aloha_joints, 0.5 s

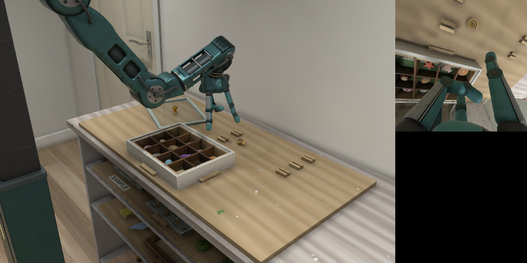R joints 5 29 86 30 -110 104, 531 -22 142, -2 -21 -98, -14 -97 21, 87, tips 0 29 106, 57 33 161, -53 31 162. Torso joints 792. Base. Camera -257 -938 694, 54 71 -45, 79 -61 -1
[0.096, 0.504, 1.501, 0.525, -1.923, 1.819, 0.59, 0.000, 0.029, 0.106, 0.057, 0.033, 0.161, -0.053, 0.031, 0.162, 0.792, 0.000, 0.000, 0.000]

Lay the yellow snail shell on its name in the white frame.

[0.083, 0.818, 0.952, 0.479, -1.842, 1.462, 0.68, 0.000, 0.028, 0.103, 0.069, 0.040, 0.157, -0.063, 0.037, 0.159, 0.792, 0.000, 0.000, 0.000]
